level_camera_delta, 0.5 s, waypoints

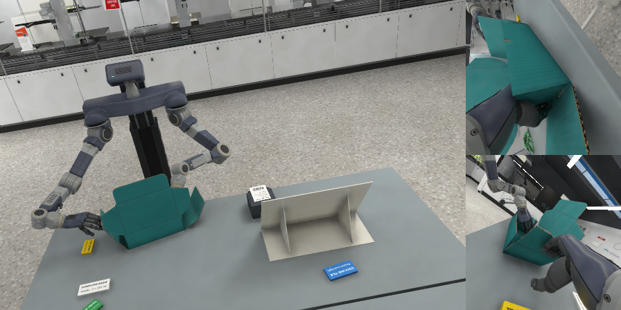R -745 1044 1307, 55 83 4, 83 -55 5, 61, tips 15 9 125, 21 84 126, 4 85 125, -13 85 122, -28 87 109. L -405 1111 1400, 40 68 -61, 87 -9 48, 0, tips 9 -41 123, 20 -52 124, 1 -53 126, -12 -53 122, -27 -52 109. Base. Camera 1932, -7 50 86, 99 14 0

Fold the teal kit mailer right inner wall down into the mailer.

R584494513503482477501t500500500i500500500m500500500r500500500l500501500 L503513500500500498500t512461477i500520490m504513493r500504498l500501500 B500500499
